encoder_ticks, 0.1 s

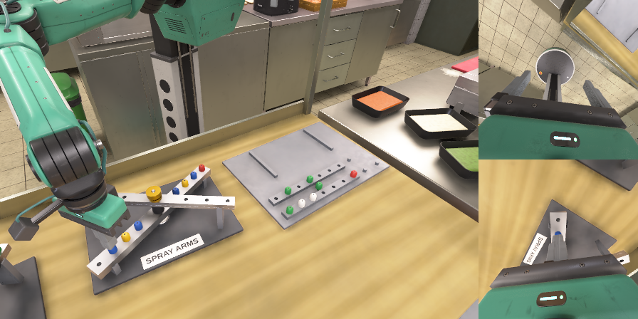R joints 41 86 -53 70 -88 77 -119, 449 -778 81, 0 0 -100, -98 -21 0, 0. L joints 111 24 -81 123 -65 94 -79, 370 26 353, 1 0 -100, 0 -100 0, 110. Torso joints 713. Base. Camera 823 -899 549, -42 64 -65, 83 56 1
2510,3031,1449,2846,1043,2930,689,0,3307,2322,1129,3444,1307,3116,1150,110,713,0,0,2048

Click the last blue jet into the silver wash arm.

2510,3031,1449,2845,1042,2930,689,0,3307,2322,1129,3444,1307,3116,1150,110,713,0,0,2048
